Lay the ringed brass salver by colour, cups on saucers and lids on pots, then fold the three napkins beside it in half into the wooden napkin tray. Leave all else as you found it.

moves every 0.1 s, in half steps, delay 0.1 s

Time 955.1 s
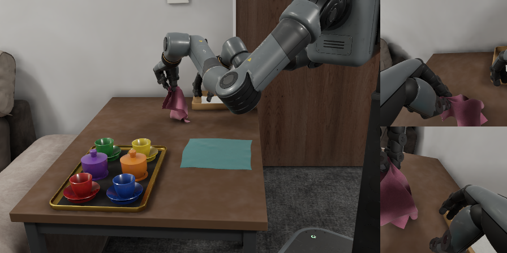C523 R505630626482598493441495581048t517515624i526578624m506579624r487540567e609599646 L477615610514597520562507422000t515461623i524448625m506444622r486457556e523586501

R531504503499504497500e519504507 L521476519
R531504503499506497500e519504507 L523478519497500501500
R529504502501506496500 L521480519
R530504501501506496500 L521480519
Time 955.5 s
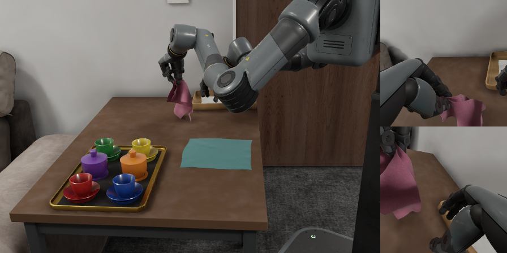C523 R512631626483598493444496583048t517515624i526578624m506579624r487540567e614600648 L481610614512598518562507422000t515461623i524448625m506444622r486457556e522586503

R530504501501506496500 L523480517
R527504502500508496500 L523480517499500502500
R525504501500508496500 L521482517
R523502500501506498500 L518486515499500502500
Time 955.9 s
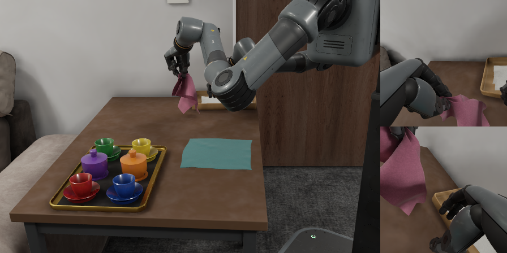C523 R518632627486599494449497586048t517515624i526578624m506579624r487540567e618602647 L486605618511598518562507422000t515461623i524448625m506444622r486457556e520587507

R519504501501506498500 L515488512
R515504501 L512490509
R509500499501502498500 L507494505
hold
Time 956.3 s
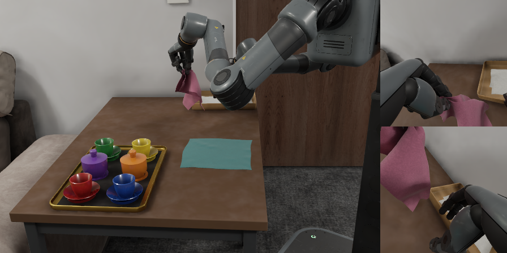C523 R522633627486599495452498588048t517515624i526578624m506579624r487540567e620603647 L489603621511598518562507422000t515461623i524448625m506444622r486457556e520587509

hold
L500500500
hold
hold
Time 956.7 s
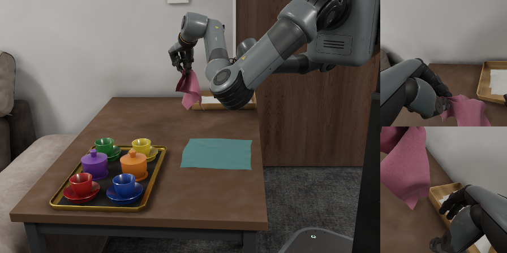C523 R522633627487599496452498588048t517515624i526578624m506579624r487540567e620603647 L489603621511598518562507422000t515461623i524448625m506444622r486457556e520587509

L500500500
L495506496
L488512491500498500500
L482520487
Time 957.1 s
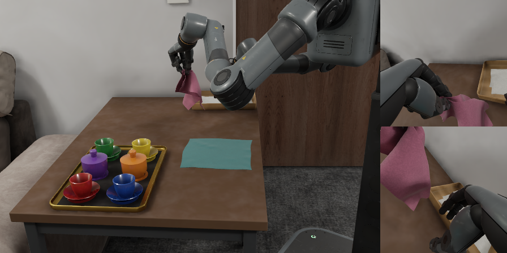C523 R522633627487599496452498588048t517515624i526578624m506579624r487540567e620603647 L488604620511598518562507422000t515461623i524448625m506444622r486457556e520587509

L477524483501496498500
L475526482
L475528480501496498500
L475526480501496498500
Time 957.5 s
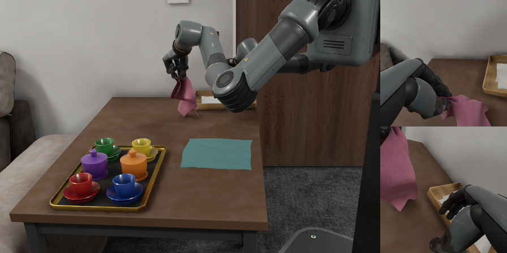C523 R522633627487599496452498588048t517515624i526578624m506579624r487540567e620603647 L483609617511598518564507424000t515461623i524448625m506444622r486457556e521587506

L475526480501496498500
L475526480
L475526480503498499500
L475526480
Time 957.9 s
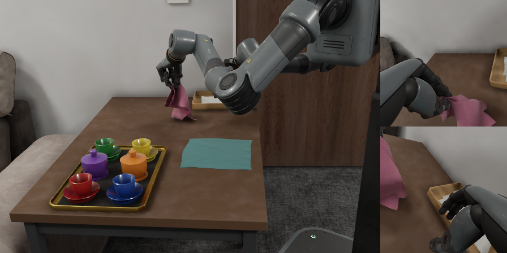C523 R522633627487599495452498588048t517515624i526578624m506579624r487540567e620603647 L478615612512597519566507425000t515461623i524448625m506444622r486457556e523588503

L477526481
R490498503500496500500 L478526479
R481498506500492500500 L478528479501500498500
R472496506500488500500 L478528479
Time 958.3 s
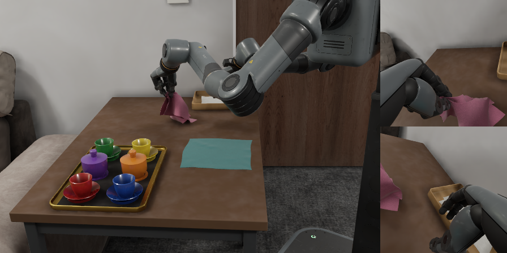C523 R521633627487599495450498587048t517515624i526578624m506579624r487540567e620602647 L473621608513597520567507426000t515461623i524448625m506444622r486457556e524588500

R464494510500486500500 L476526478
R460492510500484500500e473482515 L476526478503500499500
R460492509501484498500 L477526481
R464494510501486498500 L481524482
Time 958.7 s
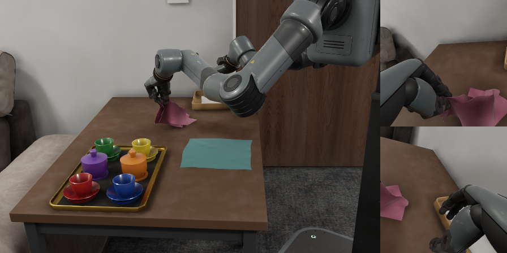C523 R513631629489599494441498581048t517515624i526578624m506579624r487540567e615600649 L468627603514597522566507426000t515461623i524448625m506444622r486457556e525588498

R471496508498488499500 L482520485
R478496507500490500500 L487514489
R483496504500492500500 L491510490500500500500
R490498503
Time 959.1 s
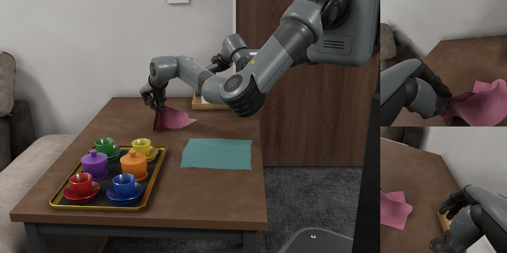C523 R507630631490599493434499575048t517515624i526578624m506579624r487540567e611597651 L464631600514597522566507426000t515461623i524448625m506444622r486457556e525587498

R497500501
L500500500
hold
R501500498
R498504489500498500500
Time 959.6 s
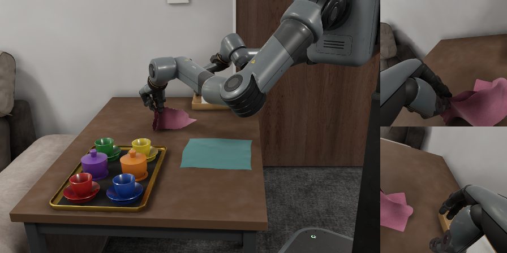C523 R506630631490599493433499575048t517515624i526578624m506579624r487540567e610596651 L464632599514597522567507426000t515461623i524448625m506444622r486457556e525587497

R492510476500496496500
R487514461498494493500
R483518449499492491500
R483520444499492491500
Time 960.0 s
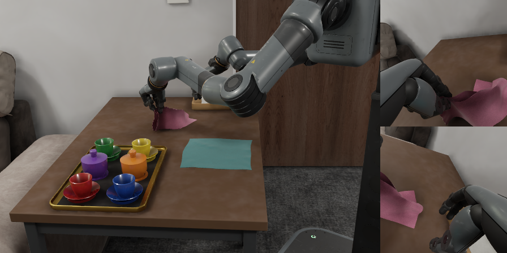C523 R504633624494599492431502572048t517515624i526578624m506579624r487540567e607596648 L464632599514597522567507426000t515461623i524448625m506444622r486457556e525587497

R483522444499492491500e466492472
R483524449499492491500e467490475
R484528458498494493500
R485532473500496496500
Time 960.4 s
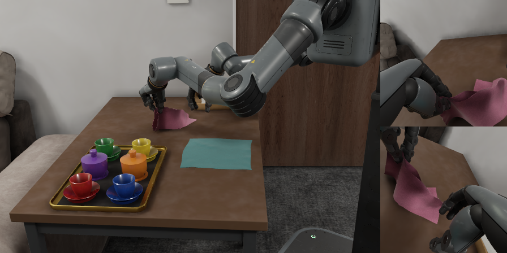C523 R500638613502600491427507568048t517515624i526578624m506579624r487540567e600595642 L464632599514597522567507426000t515461623i524448625m506444622r486457556e525587497

R488534487
R493530497
R495524502
R497514501
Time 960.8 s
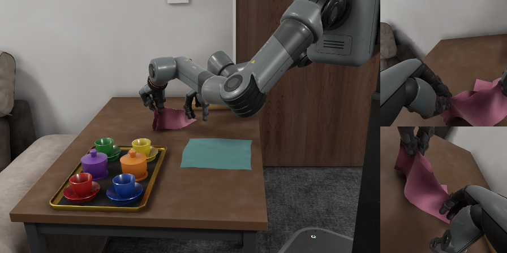C523 R498645610503600492426508567048t517515624i526578624m506579624r487540567e597595638 L464632599514597522567507426000t515461623i524448625m506444622r486457556e526587497

hold
hold
R500500500
R500502500
hold
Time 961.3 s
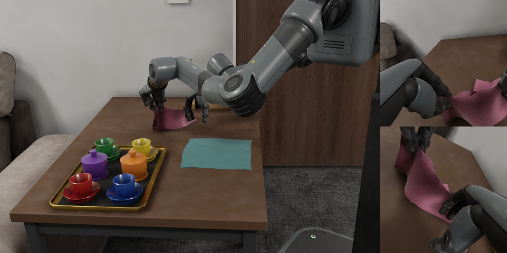C523 R498646610503600491426508567048t517515624i526578624m506579624r487540567e597595637 L464632599514597522567507426000t515461623i524448625m506444622r486457556e525587497

R500502500
hold
R503502499
R501504498
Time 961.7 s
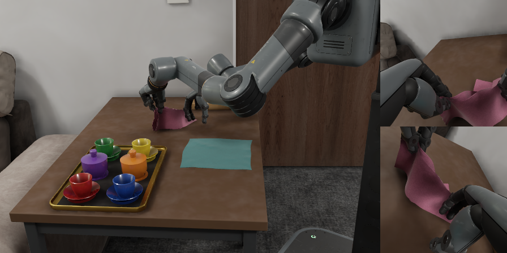C523 R498647610503600491426508567048t517515624i526578624m506579624r487540567e597595637 L464632599514597522567507426000t515461623i524448625m506444622r486457556e525587497

R500502500
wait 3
R500502500
R500504500m500500501
R500506500
hold
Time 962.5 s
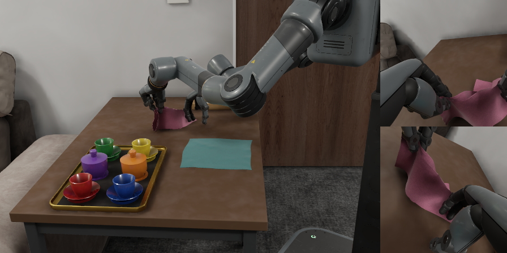C523 R498647610503600492426508567047t517515624i526578624m506578624r487540567e597595637 L464631599514597522566507426000t515461623i524448625m506444622r486457556e525587497

R505504493498502499500
R507504488496504499500
R508504478496504499500m500500501
R511504470499506497500
R511504466499508497500m500497500
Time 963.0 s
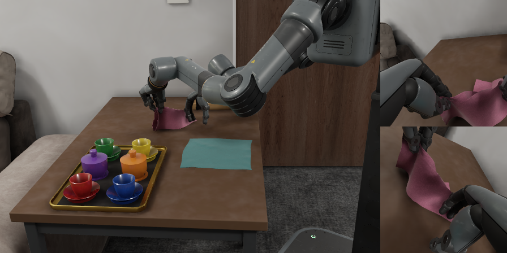C523 R498647608502600491428508569049t517515624i526578624m506581625r487540567e597596636 L464632600514597522566507426000t515461623i524448625m506444622r486457556e525587498

R510502463498508499500m500496500
R510502463498506499500m500495500
R507500464498506499500m500496500
R504500467498508499500
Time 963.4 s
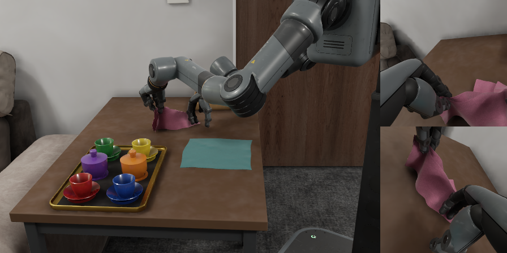C523 R501647601502600491432508572048t517515624i526578624m506579625r487540567e596597631 L464632599514597522567507426000t515461623i524448625m506444622r486457556e525587497

R501500468498508499500m500498499
R500500472500506500500
R500500478500504500500m500500499
R501500487m500502500
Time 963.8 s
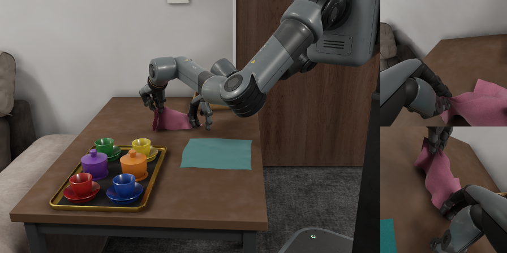C523 R501647594502600490435509576047t517515624i526578624m506576624r487540567e595597626 L464632599514597522567507426000t515461623i524448625m506444622r486457556e526587497

hold
hold
hold
R502486505500498500500t500506500i500495500m500495500e496494518
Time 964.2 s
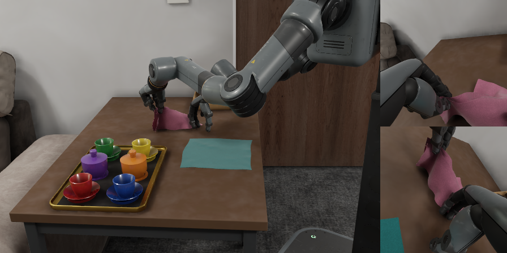C523 R501647592502599490436509577047t517514624i526578624m506578624r487540567e595597624 L464632599514597522567507426000t515461623i524448625m506444622r486457556e526587497

R504472512499496502500t500512500i499489500m500489500e494488538
R502464524497492503500t500512500i499488500m500488500e494480560
R498462538496488505500t500512500i499488500m500488500e499480564
R490470550496486505500t500511500i499490500e509486557
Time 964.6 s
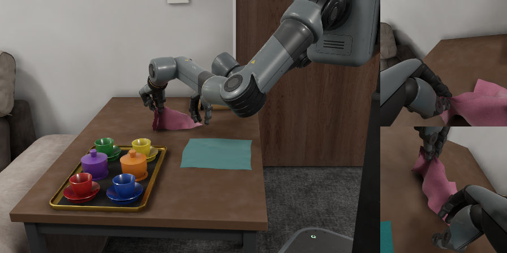C523 R501641596500599489433508574026t517525624i525568625m506568625r487540567e594594632 L464632599514597522567507426000t515461623i524448625m506444622r486457556e525587497

R482478559496484505500t500504498i500498499m500498499
R480484563495484507500t500501500i500498500m500498500
R479486562495484507500t500501500m500499500
R472490556496484505500t500508498i500495499m500496499r500500499
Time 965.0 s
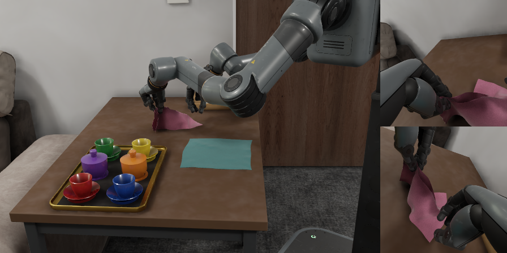C523 R497637609498599486424508565015t517531623i525562624m506563624r487540567e596592644 L464632599514597522567507426000t515461623i524448625m506444622r486457556e525587497

R463494546496484505500t500501500i500499500m500499500r500500501
R451502533496486505500t500502500i500499500m500499500r500501500 L500500500
R444508524497488503500t501507498i500497499m500497499r500500498
R444516513497488503500t500499500i500500501m500500501r500500499e464476487
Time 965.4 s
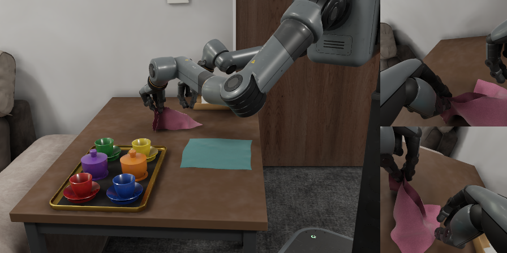C523 R488636618497598482417508555009t517535623i525560624m506560624r487541567e596588648 L464632600514597522567507426000t515461623i524448625m506444622r486457556e525587497

R448524506497490503500t501506498i500497499m500497499r500500499e466478483
R465532502t499496502i500501501m500500501r500500501
R482536496t500502500i500499499m500498499
R492534493t500507498i500497499m500496499r500500498
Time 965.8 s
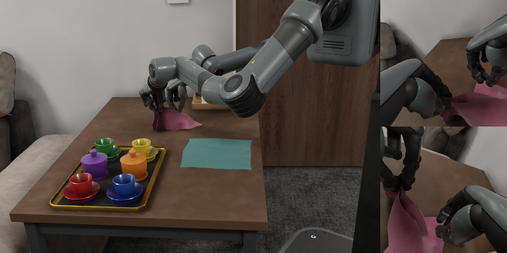C523 R479642619497598480414508550004t517538623i525558624m506558624r487541566e589584644 L464632600514597522567507426000t515461623i524448625m506444622r486457556e525587497

R498528493t500497500i500501500m500501500r500500501
R500516496t500495501m500502501
hold
hold
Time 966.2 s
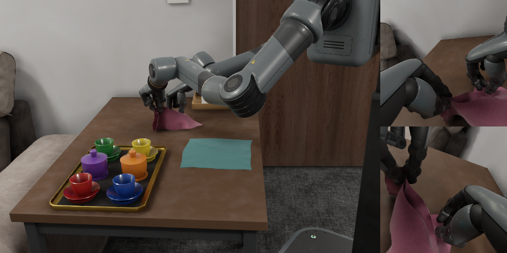C523 R478647618497598480414507551008t517535623i525559624m506559624r487540567e587585641 L464632600514597522567507426000t515461623i524448625m506444622r486457556e525587497

hold
R500502500
R500506500
R501506498
R501504498
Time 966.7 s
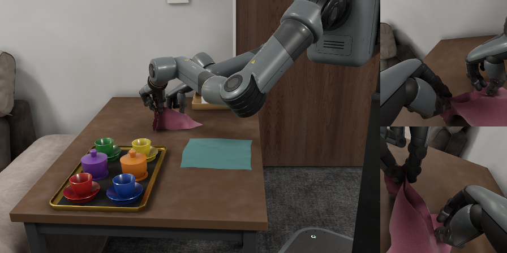C523 R478647618497598480414507551008t517534623i525559624m506559624r487540567e587585641 L464632599514597522567507426000t515461623i524448625m506444622r486457556e525587497

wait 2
R500504500
R498502506
R494502511m500501501
R492504516
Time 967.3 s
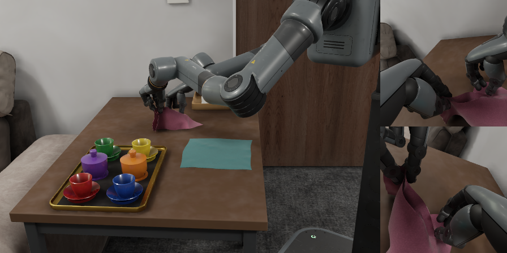C523 R478647619497598481414507551008t517534623i525559624m506558624r487540567e587585640 L464632599514597522567507426000t515461623i524448625m506444622r486457556e525587497

R488504519
R487504523m500504502
R484504524
R484504526
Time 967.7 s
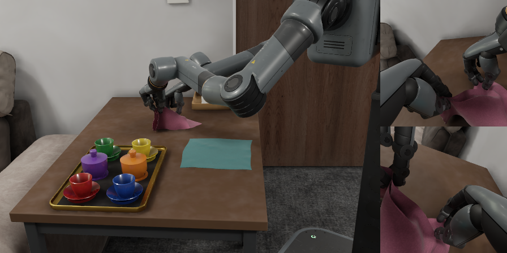C523 R475648623497598480414507550007t517534623i525559624m506556623r487540567e586583640 L464631599514597522567507426000t515461623i524448625m506444622r486457556e525587497

R484504526m500506503
R486506525m500507503
R486506525m500508504
R489506524500500500500m500509504
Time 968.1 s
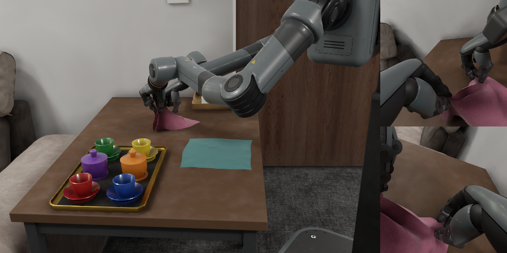C523 R472648627497598480414507550006t517534623i525559624m506555623r487540567e583581638 L464631599514597522567507426000t515461623i524448625m506444622r486457556e525587497

R491506518m500510504
Rm500511505
Rm500512505
Rm500513505
Rm500514505
R502500505t500494500i501506500m500521504
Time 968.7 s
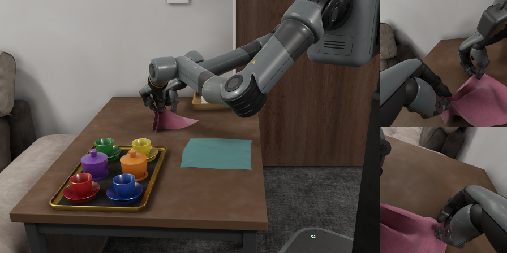C523 R470648630497598480414507550007t517534623i525559624m506556623r487540567e581579637 L464631599514597522567507426000t515461623i524448625m506444622r486457556e525587497

R504486506t500488500i501512500m500529503
R510476502t500484500i502516500m500533500
R519468494503500499500t500485500i501514500m500526497
R534468485503502497500m500501498
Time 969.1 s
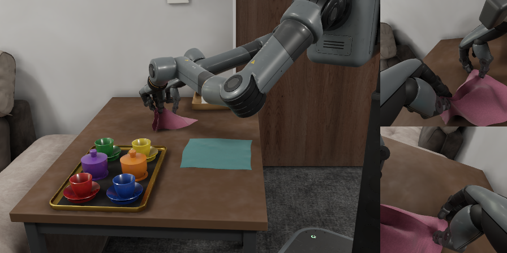C523 R471645630497598480414507551035t517524623i526570624m506583626r487540567e583580640 L464632600514597522566507426000t515461623i524448625m506444622r486457556e525587498

R546478475506504496500m500489500
R550490470507504494500m500486500
R551494468507502492500m500492500e524514516
R551494466507502492500e520510514
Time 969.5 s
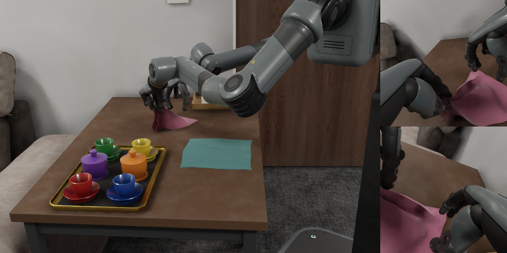C523 R480640626499599484416507553049t517515623i526578624m506582625r487540567e589584645 L464631600514597522566507426000t515461623i524448625m506444622r486457556e525587497

R551494466507504492500
R547500466507504494500
R537512469506502496500
R526522471504500495500
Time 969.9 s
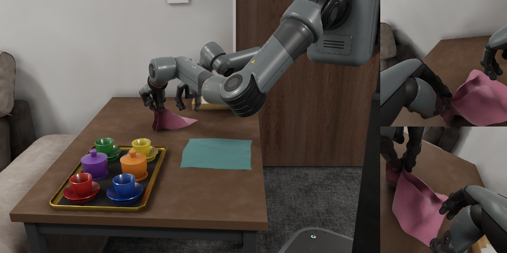C523 R491639618503599490417508556047t517515623i526578624m506579624r487540567e594587647 L464631600514597522566507426000t515461623i524448625m506444622r486457556e525587497

R514530475
R505532481
R501526485
R501518492
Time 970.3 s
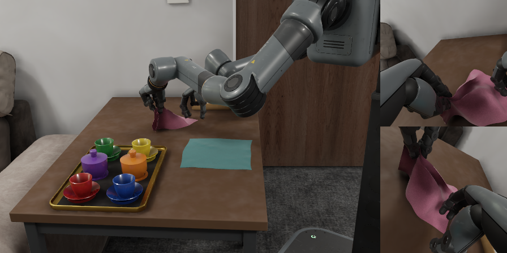C523 R495645613505600492417509556047t517515623i526578624m506579624r487540567e595590644 L464632599514597522567507426000t515461623i524448625m506444622r486457556e525587497

R501508496
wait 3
R500502500
R500504500 L500502500
R503504499 L502502501
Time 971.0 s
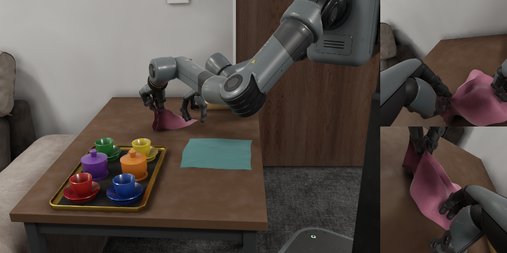C523 R495647612505600492417509556047t517515623i526578624m506579624r487540567e595590643 L464632600514597522567507426000t515461623i524448625m506444622r486457556e525587497

R506502496m500500501 L505502498
R511502493 L510502495500498500500
R516502491m500498501 L513502494500496500500
R521504489 L517502494500496500500
